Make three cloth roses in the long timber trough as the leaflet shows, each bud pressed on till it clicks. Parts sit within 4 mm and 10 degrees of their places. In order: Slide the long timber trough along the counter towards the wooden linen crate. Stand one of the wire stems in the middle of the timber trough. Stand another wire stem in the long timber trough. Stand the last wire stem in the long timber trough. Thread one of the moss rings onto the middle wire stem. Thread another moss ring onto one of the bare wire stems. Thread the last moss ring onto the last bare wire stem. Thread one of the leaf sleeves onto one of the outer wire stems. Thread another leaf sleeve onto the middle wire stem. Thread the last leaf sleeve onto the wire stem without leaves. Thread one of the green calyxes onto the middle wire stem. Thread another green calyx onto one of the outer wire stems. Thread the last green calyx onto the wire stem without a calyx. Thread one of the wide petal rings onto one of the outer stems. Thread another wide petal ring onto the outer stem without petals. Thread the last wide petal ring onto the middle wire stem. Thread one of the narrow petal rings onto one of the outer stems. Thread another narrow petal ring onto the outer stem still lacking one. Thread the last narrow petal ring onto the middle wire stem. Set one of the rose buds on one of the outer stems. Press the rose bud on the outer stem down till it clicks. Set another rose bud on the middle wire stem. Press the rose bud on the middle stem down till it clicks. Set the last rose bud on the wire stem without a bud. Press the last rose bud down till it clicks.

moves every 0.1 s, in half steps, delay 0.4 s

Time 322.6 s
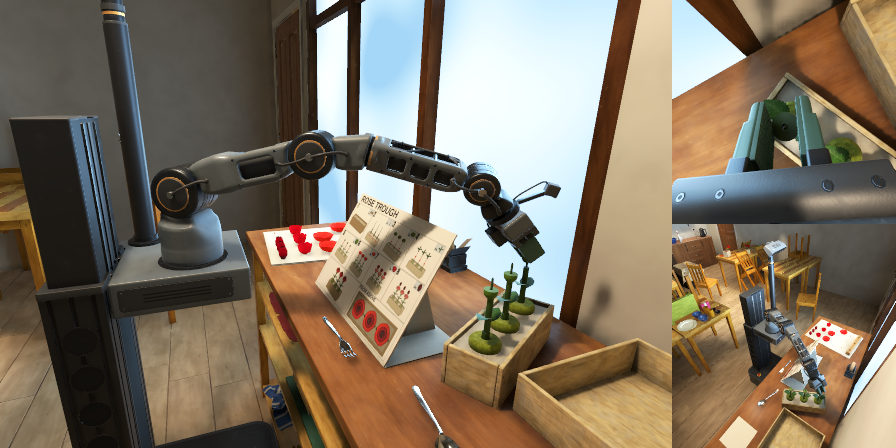C517 R606576444564577503505500400023e491525456

hold
hold
hold
hold
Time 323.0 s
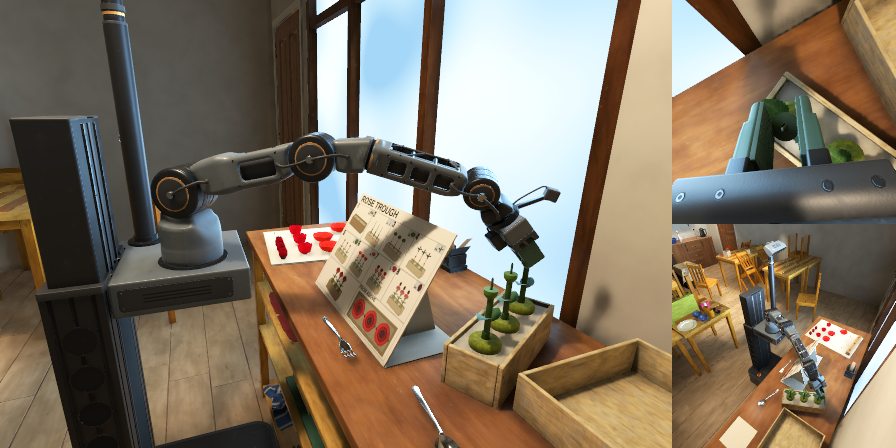C517 R606578444564577503505500400025e492525456

hold
hold
R500476500
R501452503
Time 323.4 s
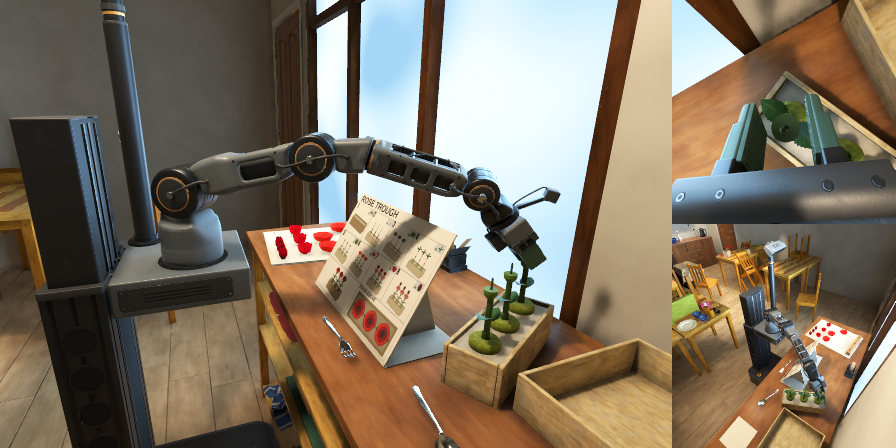C517 R606578444564577503505500400038e492525456

R496436516499494502500
R491436536499486506540
R485432566499474511540
R478436594498462513540
R465444612496454516540
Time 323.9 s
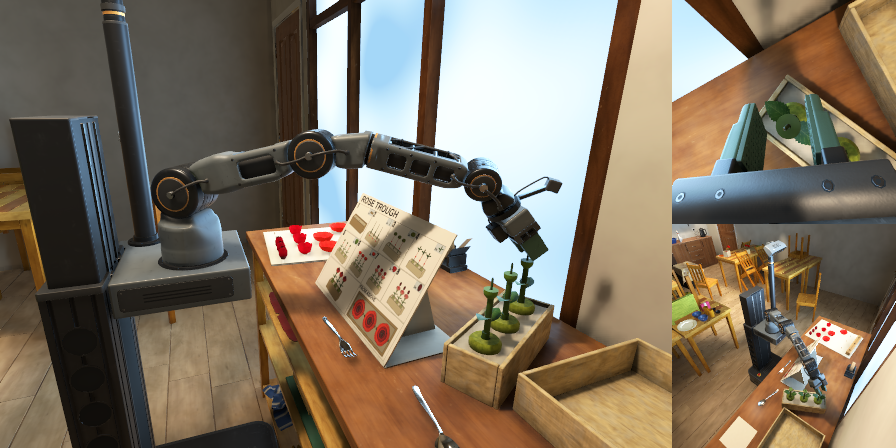C517 R606570445564577504506500400038e491523457

R454456620494450517540
R440468620494448517533
R431478617492446516500
R421488615490446515500
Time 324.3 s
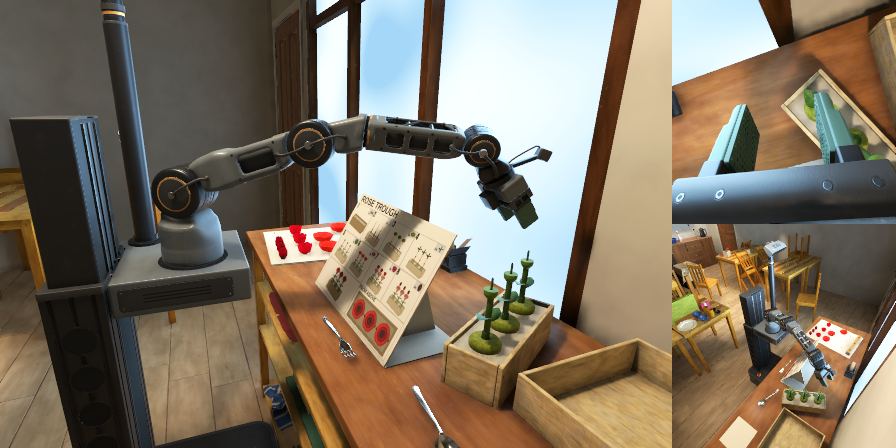C517 R601557462554582517530500405061e490517462

R416494615488446514500
R414498611488448514500
R411502608487450513500
R409504607486450511500
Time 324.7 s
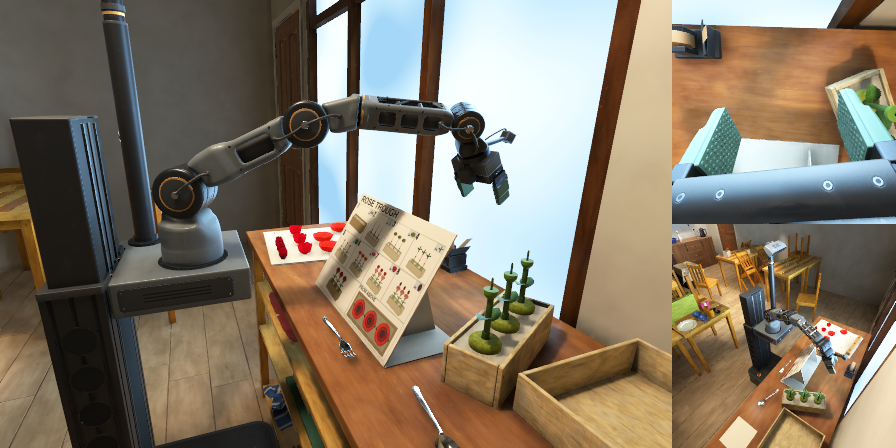C517 R588551487536589529563499423094e485506471

R409506607484448510500
R409512602484446510500
R410522600483446507500
R410532596482448505500
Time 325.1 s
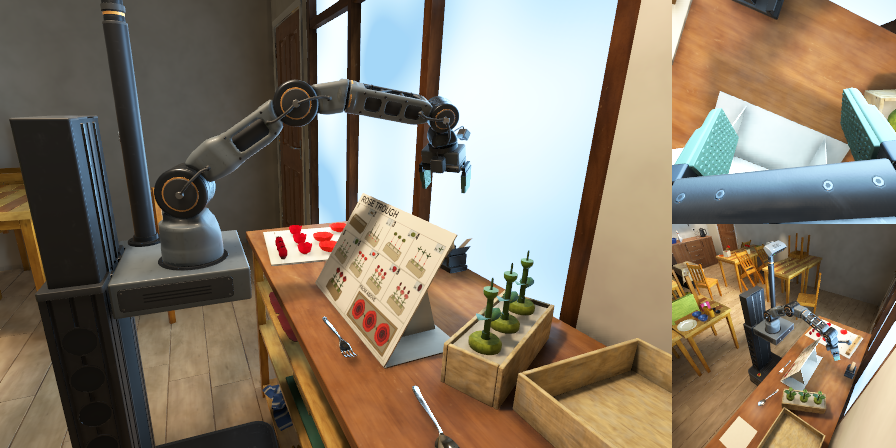C517 R572551507520593530584499446094e479499477

R412542592483448503500
R413552584481446502500
R416562579482446500500
R418570575483448498500
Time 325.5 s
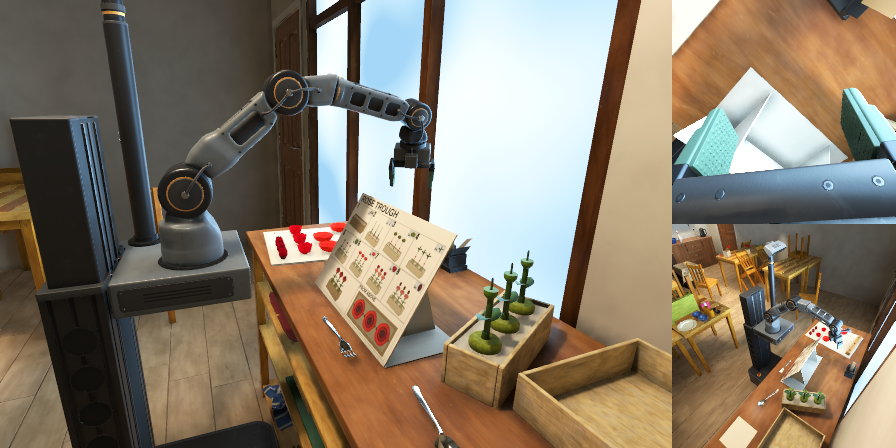C517 R551555530503598521599499486094e471492490

R418578571484450496500
R421582568483450494500
R422582566484450492500
R424582567487450491500
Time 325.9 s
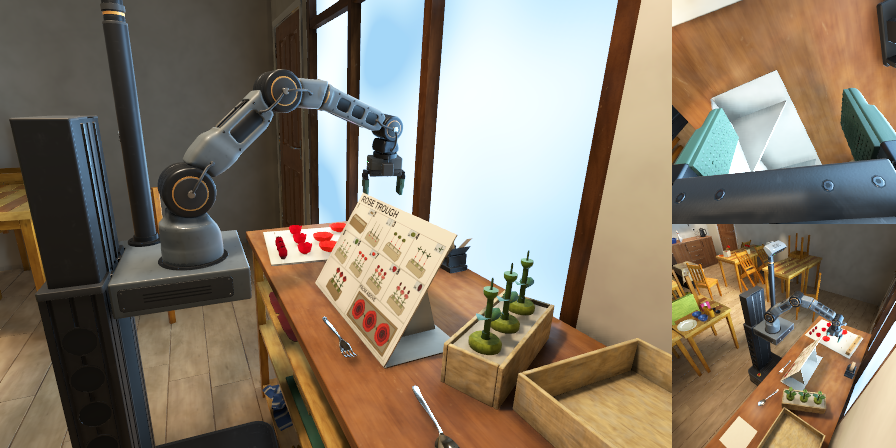C517 R536566546498600510598500520094e467492497

R425582565487450491500
R425582565487450489500
R427580566490452488500
R435576559492458489500
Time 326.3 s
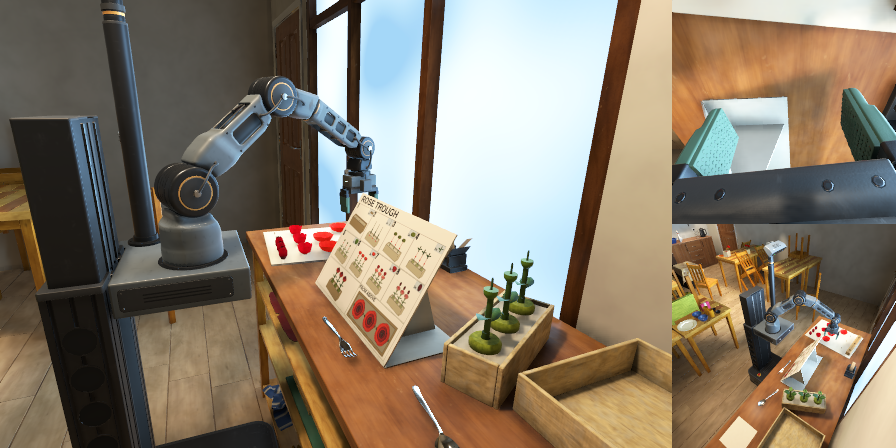C517 R517585562503600496582500558094e461496511

R446568549494464490500
R464556536495474493500
R479542521498484495500
R491524509
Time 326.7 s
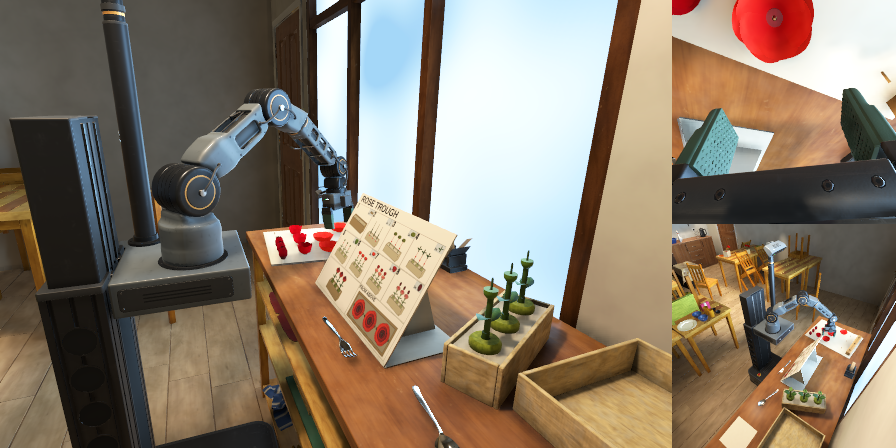C517 R502602575513599490557500582094e455503523

hold
hold
hold
R500500500
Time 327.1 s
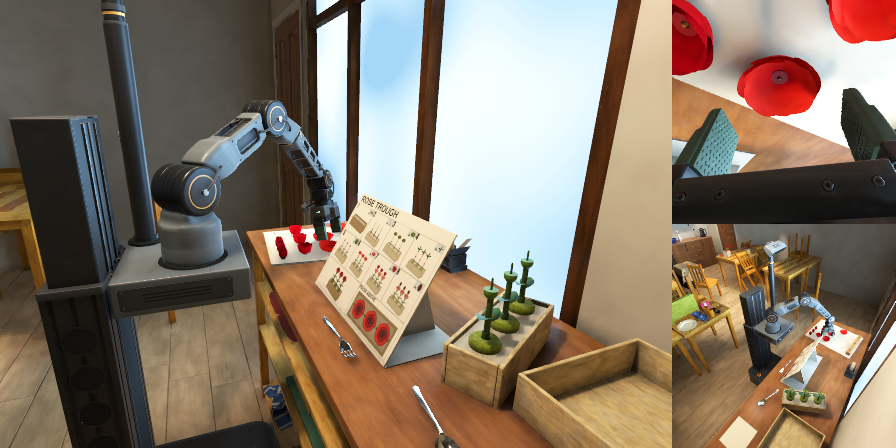C517 R496611581519598490546500589094e453508528

R500502500
R500518496
R501534494
R501542494
R501536498
R500522500
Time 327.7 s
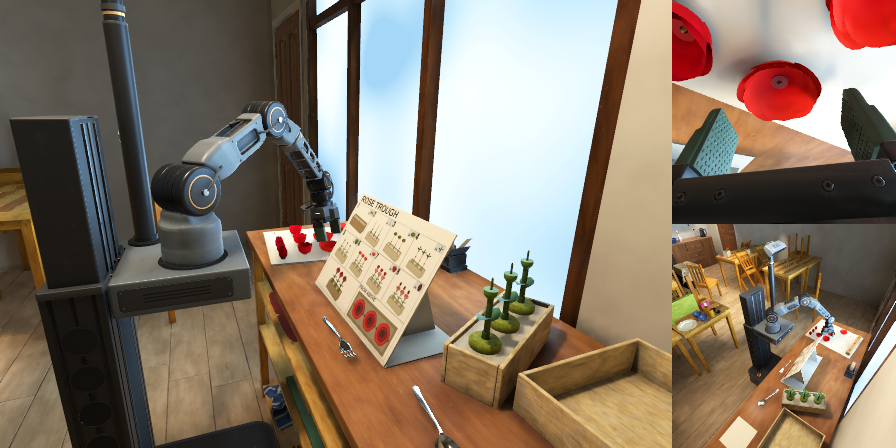C517 R496612580519598491546500589094e453509529

R500508500
hold
R500500500500500500460
R500500500500500500460
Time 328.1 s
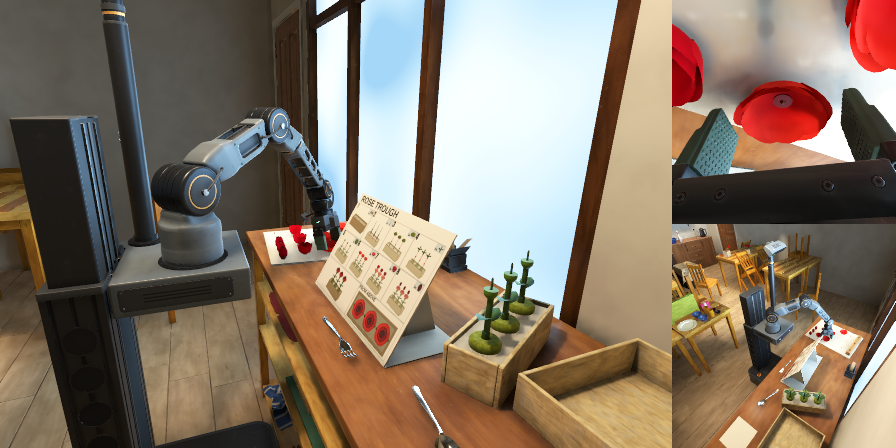C517 R497620580518598490546500589094e454513530

R500500500500500500460
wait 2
R500500500500500500460
R500500500500500500490
R500500500500500500490
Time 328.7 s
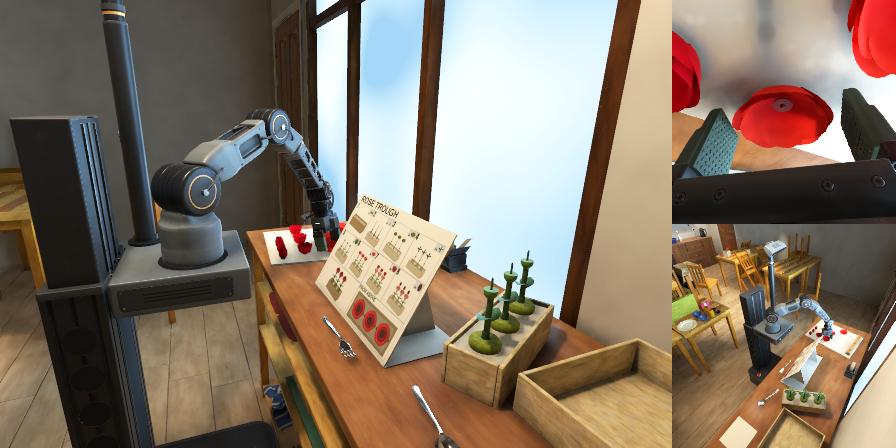C517 R497620580519598490546500589086e455514530

R500500500500500500490
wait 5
R501476498
R502450496
R505428485
R512420470500498500500
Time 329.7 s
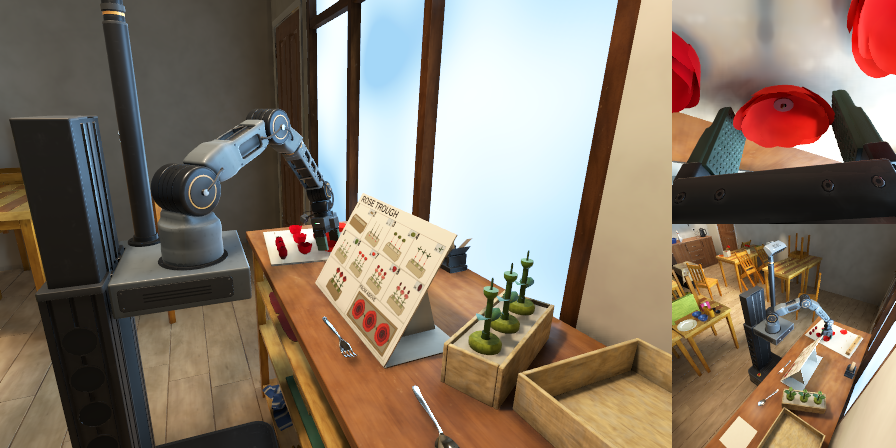C517 R497620580519598490546500589078e454514530

R521406453499496502500
R528394440499496502500
R530386430500496500500
R532386427498496499500
